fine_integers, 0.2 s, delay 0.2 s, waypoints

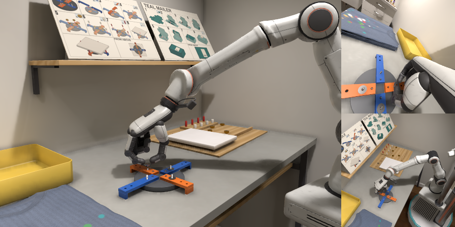R 478 488 40, 0 0 -100, 35 94 0, 3, tips 24 48 155, 25 83 157, 9 62 96, -14 58 86, -30 57 77. Base. Camera -263 913 358, 81 -56 -18, -57 -82 0
47843,48823,4013,-5517,-30923,72,306,2443,4815,15512,2541,8290,15701,930,6212,9556,-1373,5846,8556,-3008,5708,7716,0,0,0

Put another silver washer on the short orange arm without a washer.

47840,48770,3443,-5523,-30921,69,0,2457,5206,15355,2652,7901,15496,926,6220,9507,-1385,5838,8576,-2988,5753,7622,-20,38,0
